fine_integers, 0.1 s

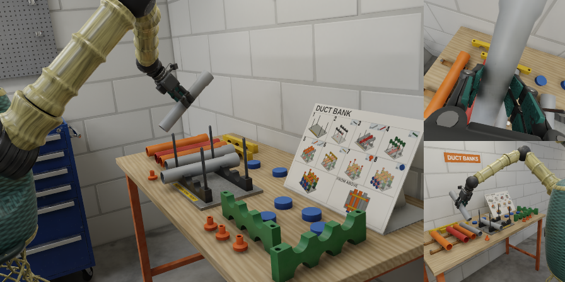R 841 -119 275, 64 -13 -76, -32 -94 -11, 47. Base. Camera -336 -1294 526, 72 64 -25, 64 -76 -10
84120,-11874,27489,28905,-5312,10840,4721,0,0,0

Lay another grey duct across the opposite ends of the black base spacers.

80862,-17041,30661,29231,-4018,11912,3837,-1,1,2
